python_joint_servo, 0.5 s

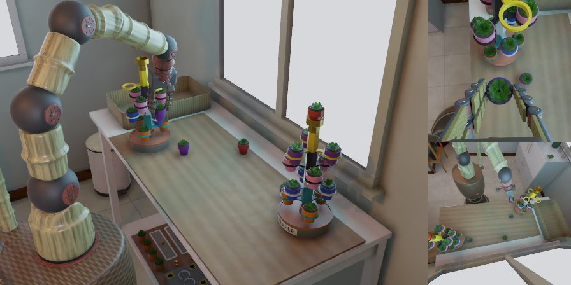R joints -9 1 32 87 24 49 -69, 610 179 264, 16 33 -93, 90 -43 0, 47. Torso joints 176. Base. Camera -464 -925 992, 68 54 -50, 61 -79 -2
arm.servo_j([-0.157, 0.015, 0.558, 1.524, 0.416, 0.859, -1.212])
arm.gripper.move(0.047)
torso.move(0.176)
base.move(0.000, 0.000, 0.000)

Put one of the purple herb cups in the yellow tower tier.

arm.servo_j([-0.207, 0.193, 0.402, 1.248, 0.387, 1.169, -1.275])
arm.gripper.move(0.044)
